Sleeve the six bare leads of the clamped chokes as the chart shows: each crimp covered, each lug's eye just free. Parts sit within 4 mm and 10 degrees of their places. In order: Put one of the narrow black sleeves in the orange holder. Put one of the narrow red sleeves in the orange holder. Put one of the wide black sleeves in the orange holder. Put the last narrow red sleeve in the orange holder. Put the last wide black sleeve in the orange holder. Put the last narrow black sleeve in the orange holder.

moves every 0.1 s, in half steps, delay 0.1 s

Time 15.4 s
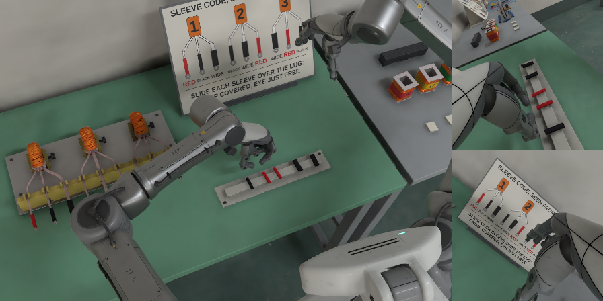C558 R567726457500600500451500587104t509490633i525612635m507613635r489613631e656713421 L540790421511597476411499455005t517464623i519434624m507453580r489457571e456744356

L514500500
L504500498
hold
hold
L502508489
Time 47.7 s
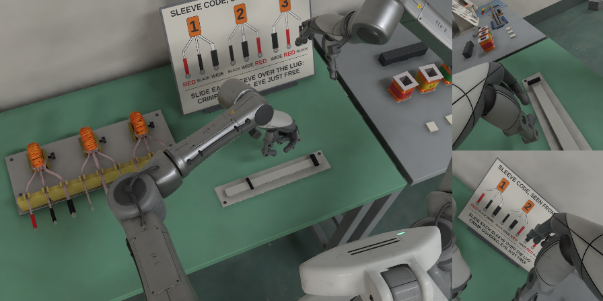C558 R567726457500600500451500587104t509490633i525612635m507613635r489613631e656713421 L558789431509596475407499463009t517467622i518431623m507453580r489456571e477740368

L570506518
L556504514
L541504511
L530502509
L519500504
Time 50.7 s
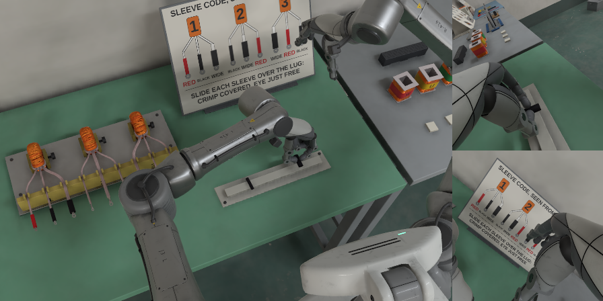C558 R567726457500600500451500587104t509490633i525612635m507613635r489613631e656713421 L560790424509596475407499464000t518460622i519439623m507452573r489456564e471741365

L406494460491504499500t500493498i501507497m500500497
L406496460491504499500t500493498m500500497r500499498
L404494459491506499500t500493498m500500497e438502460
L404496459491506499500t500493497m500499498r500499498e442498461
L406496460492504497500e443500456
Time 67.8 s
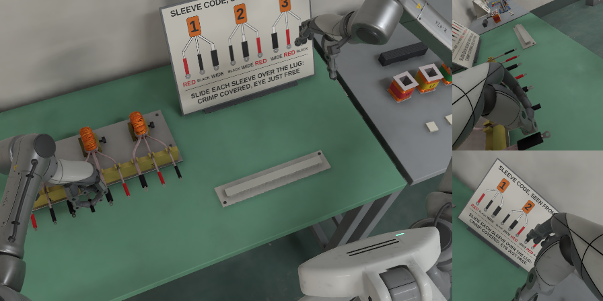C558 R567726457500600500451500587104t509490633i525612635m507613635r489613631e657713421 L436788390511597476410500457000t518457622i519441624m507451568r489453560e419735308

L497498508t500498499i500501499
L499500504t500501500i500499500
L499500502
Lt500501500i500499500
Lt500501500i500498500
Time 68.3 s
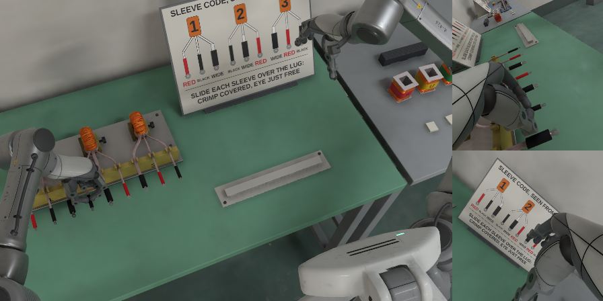C558 R567726457500600500451500587104t509490633i525612635m507613635r489613631e657713421 L435788392511597477410500457000t518458622i519440624m507451568r489453560e419736310

Lt500503500i500496500
Lt499508500i499493500m500501504r500501503
Lt499507500i499495500m500501506r500501506
Lt499504500i499498500m500500506r500501506
L499498497t500504500m500500507r500501506
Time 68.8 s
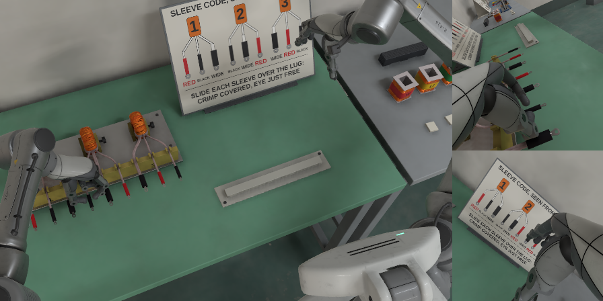C558 R567726457500600500451500587104t509490633i525612635m507613635r489613631e657713421 L436788392511597477410500457005t517463622i518433623m507452573r489455566e419735310

L499488497m500500502r500502505
L499474497t499504500i500499500m499500502
L498452492t499506500i499495500m499500502r500501502
L495432482t499507500i499492500
L487426462t499509500i499490500m500500502e488458472
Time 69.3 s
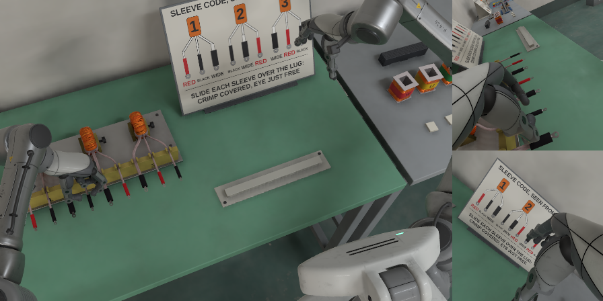C558 R567726457500600500451500587104t509490633i525612635m507613635r489613631e657713421 L435779390511597477410500457013t516470622i518429624m506452578r489457571e418731308

L479432442t499510500i499490500m500500502
L474440429
L473448426498500499500m500501502
L474456432m500501501
L478462444
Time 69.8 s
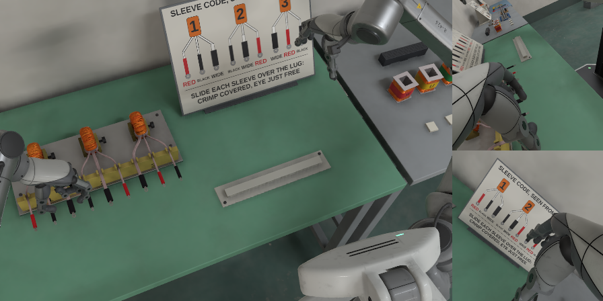C558 R567726457500600500451500587104t509490633i525612635m507613635r489613631e657713421 L428763373510597477410499456028t515480622i517419624m506453580r489457571e414721291

L484470455
L489478466
L494488481
L497494493
hold
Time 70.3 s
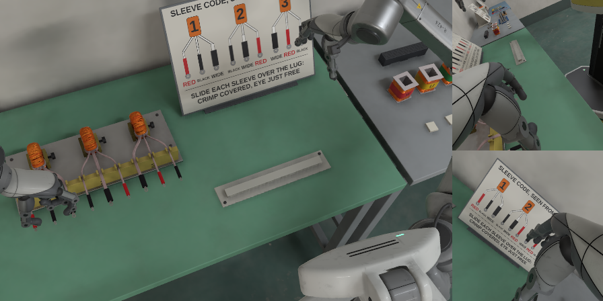C558 R567726457500600500451500587104t509490633i525612635m507613635r489613631e657713421 L425758365511597476410500457028t515480622i517419624m506453580r489457571e413718285

hold
hold
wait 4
L504498498
hold
hold
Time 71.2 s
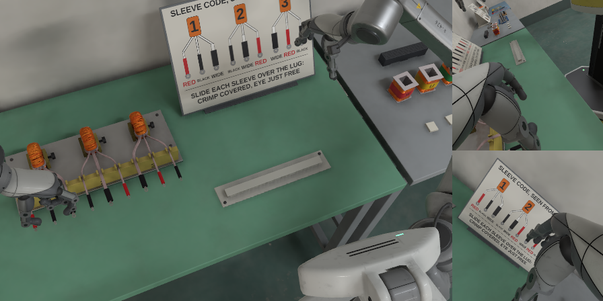C558 R567726457500600500451500587104t509490633i525612635m507613635r489613631e657713421 L425758365511597476410499457028t515480622i517419624m506453580r489457571e413718285

hold
hold
hold
hold
hold
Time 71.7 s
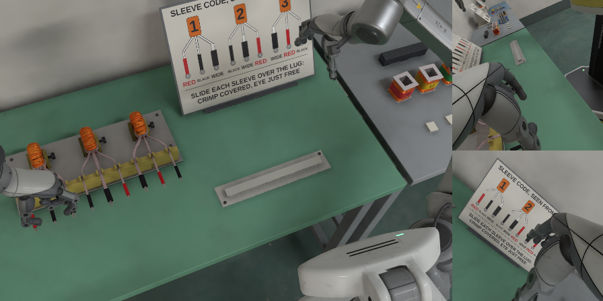C558 R567726457500600500451500587104t509490633i525612635m507613635r489613631e657713421 L425758365511597476410500457028t515480622i517419624m506453580r489457571e413718285

hold
hold
hold
hold
hold
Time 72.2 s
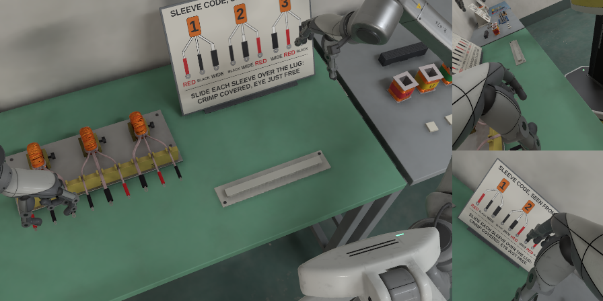C558 R567726457500600500451500587104t509490633i525612635m507613635r489613631e657713421 L425758365511597476410500457028t515480622i517419624m506453580r489457571e413718285

done
